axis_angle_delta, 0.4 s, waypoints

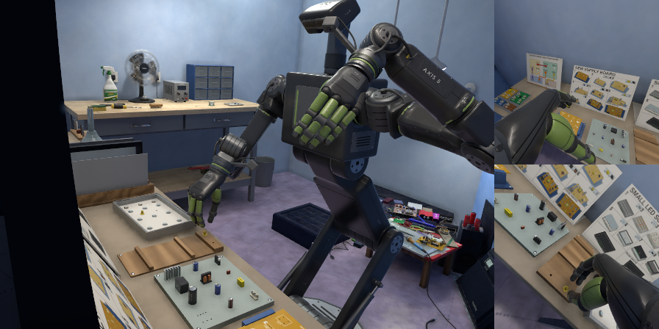R 456 -11 60, 1 -1 -100, 98 18 1, 17, tips 15 31 124, 23 63 126, 6 63 126, -10 41 67, -21 39 60. L 438 329 388, 36 -42 -84, -76 -65 1, 96, tips 15 12 123, 21 -106 124, 4 -106 125, -13 -107 122, -28 -104 102. Base. Camera 919 828 513, -55 -78 -29, -82 56 5

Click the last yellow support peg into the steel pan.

right position: 0.0 0.0 -2.4; gripper: 1.8; index: 0.0 0.0 0.0; middle: 0.0 0.1 0.0; ring: 0.0 0.0 0.0; little: 0.0 0.0 0.0
left position: 0.1 0.0 0.0; rotation: -0.44 -0.20 -0.87 0.6
base: 0.0 0.0 0.0
